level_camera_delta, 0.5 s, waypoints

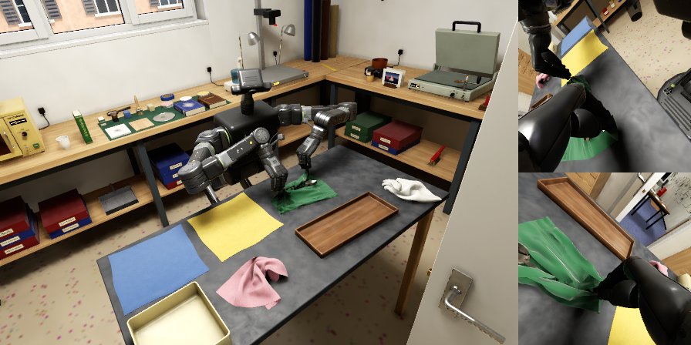R 30 747 1041, 0 100 0, 59 0 -81, 0, tips 14 45 125, 22 51 126, 4 47 125, -13 47 122, -28 49 109. L 151 763 1226, -1 100 0, 81 0 59, 0, tips 12 -51 121, 21 -44 124, 1 -52 126, -12 -47 122, -28 -49 110. Base. Camera 823, -4 54 84, 100 8 0

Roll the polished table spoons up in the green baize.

R496490500500500500500t506537481i496477489m501491495r500500500l500500500 L510482490500500500500t507475486i497516492m503512494r500500500l500499499 B500500500
